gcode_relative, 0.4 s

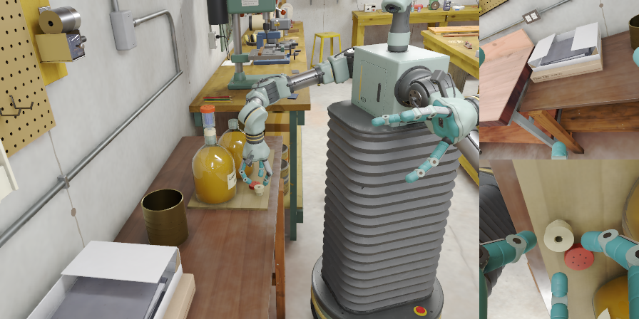R 503 -8 75, -4 -4 -100, 49 -87 1, 49, tips 0 -33 147, 28 17 147, -28 17 147. L 344 515 416, 97 -6 -25, -5 -100 7, 142, tips 0 82 147, 71 -41 147, -71 -41 147. Base. Camera 789 1138 740, -17 -88 -45, -97 22 -6

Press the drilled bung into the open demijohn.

T1 G91 G1 X0.3 Y0.3 Z-5.3
